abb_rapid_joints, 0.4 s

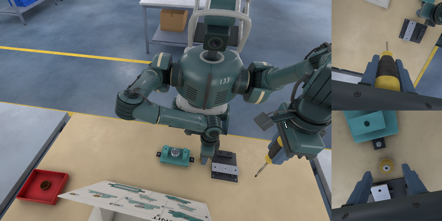R joints 106 10 -105 112 -79 74 9, 324 25 48, 0 0 -100, -100 0 0, 56. L joints 145 17 -127 60 -38 105 126, 479 159 380, -1 0 -100, -100 -5 1, 29. Torso joints 332. Base. Camera 758 -59 790, -66 -13 -74, -18 98 -1
T_ROB_R: MoveAbsJ [106.2,9.7,-104.6,112.2,-79.3,73.7,8.9], vmax, fine, tool0;
T_ROB_R: g_MoveTo 56.0;
T_ROB_L: MoveAbsJ [144.9,16.8,-126.8,60.3,-38.2,104.9,125.7], vmax, fine, tool0;
T_ROB_L: g_MoveTo 28.8;
Set_torso [331.7];
Set_base [0.0,0.0,0.0];

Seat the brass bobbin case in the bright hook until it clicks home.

T_ROB_R: MoveAbsJ [105.2,9.6,-105.6,112.2,-80.6,72.9,9.1], vmax, fine, tool0;
T_ROB_L: MoveAbsJ [144.9,16.8,-126.7,60.2,-38.2,105.0,125.6], vmax, fine, tool0;
T_ROB_L: g_MoveTo 0.0;
